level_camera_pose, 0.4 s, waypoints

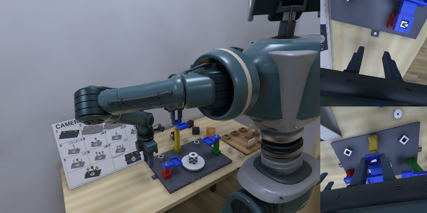R 56 468 868, 0 100 -1, 87 0 49, 27. L -83 560 681, 0 100 0, 48 0 -88, 40. Base. Camera 662, -2 40 92, 100 6 0
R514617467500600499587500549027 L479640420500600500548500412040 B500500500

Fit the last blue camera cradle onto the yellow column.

R514622467501600499587500549000
